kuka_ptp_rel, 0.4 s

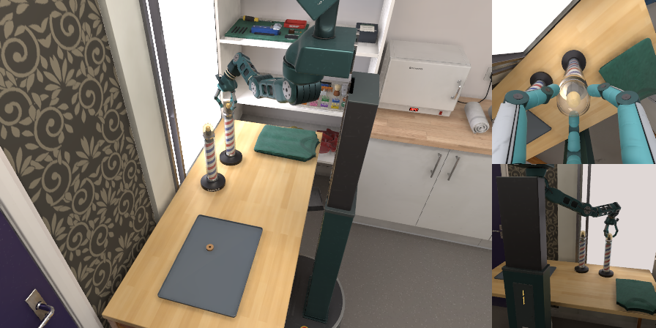R joints 52 59 40 38 -87 107, 499 -426 354, 0 0 -100, -92 -39 0, 51, tips 0 -34 152, 28 16 151, -30 17 151. Torso joints 840. Base. Camera -56 1059 1271, 23 -73 -64, -96 -29 -1

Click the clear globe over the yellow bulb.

PTP_REL {A1 -0.04, A2 0.05, A3 -0.05, A4 -0.01, A5 0.01, A6 0.04}
GRIP(56.9)
SET_thumb({thumb_x 0.0, thumb_y -8.2, thumb_z 1.0})
SET_index({index_x 8.0, index_y 4.4, index_z 1.5})
SET_middle({middle_x -8.0, middle_y 4.7, middle_z 1.4})
